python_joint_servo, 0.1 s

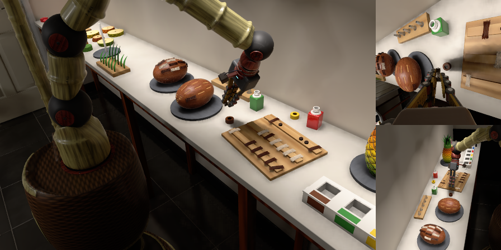R joints 24 13 26 90 30 69 -43, 545 -89 954, -4 52 -85, 6 -85 -52, 11. Torso joints 129. Base. Camera 48 -921 1510, 30 77 -55, 90 -43 -11
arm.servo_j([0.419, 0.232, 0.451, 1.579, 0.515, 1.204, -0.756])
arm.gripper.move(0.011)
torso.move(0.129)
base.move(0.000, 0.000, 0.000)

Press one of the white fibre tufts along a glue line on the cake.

arm.servo_j([0.438, 0.250, 0.468, 1.591, 0.626, 1.298, -0.844])
arm.gripper.move(0.009)
